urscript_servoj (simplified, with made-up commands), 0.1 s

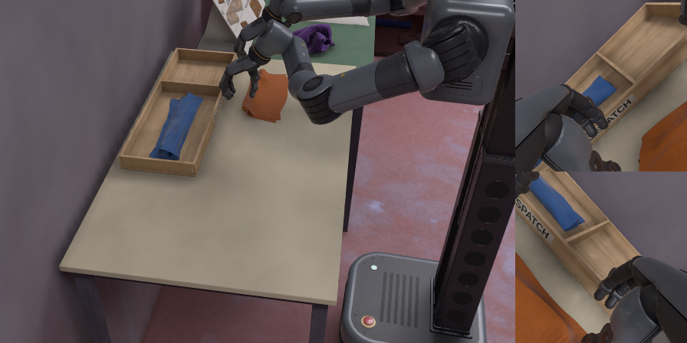R joints 19 49 -26 97 41 -59 15, 617 -313 82, -3 -6 -100, 97 25 -4, 44, tips 17 17 123, 26 77 124, 6 77 124, -15 78 121. L joints 60 15 -74 79 26 -75 77, 605 -97 93, -4 4 -100, -100 5 4, 44, tips 17 -17 124, 26 -77 125, 6 -77 125, -15 -77 121. Torso joints 745. Base. Camera 227 1426 1120, 16 -75 -65, -98 -21 0
right: servoj([0.3319, 0.8618, -0.4465, 1.6958, 0.7222, -1.0324, 0.2614])
right: rq_move(138)
right: set_thumb([0.017, 0.017, 0.123])
right: set_index([0.026, 0.077, 0.124])
right: set_middle([0.006, 0.077, 0.124])
right: set_ring([-0.015, 0.078, 0.121])
left: servoj([1.0413, 0.2627, -1.2854, 1.3795, 0.4607, -1.3110, 1.3460])
left: rq_move(139)
left: set_thumb([0.017, -0.017, 0.124])
left: set_index([0.026, -0.077, 0.125])
left: set_middle([0.006, -0.077, 0.125])
left: set_ring([-0.015, -0.077, 0.121])
set_torso([0.745])
set_base([0.000, 0.000, 0.0000])

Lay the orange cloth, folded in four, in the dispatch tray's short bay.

right: servoj([0.3348, 0.8913, -0.4529, 1.7114, 0.8477, -1.0055, 0.1013])
right: rq_move(133)
right: set_thumb([0.017, 0.016, 0.123])
right: set_index([0.026, 0.078, 0.124])
right: set_middle([0.006, 0.078, 0.124])
left: servoj([0.9955, 0.3727, -1.2557, 1.5374, 0.4492, -1.3607, 1.3404])
left: rq_move(134)
left: set_thumb([0.017, -0.016, 0.124])
left: set_index([0.026, -0.078, 0.125])
left: set_ring([-0.015, -0.078, 0.121])
set_base([0.000, 0.000, 0.0001])
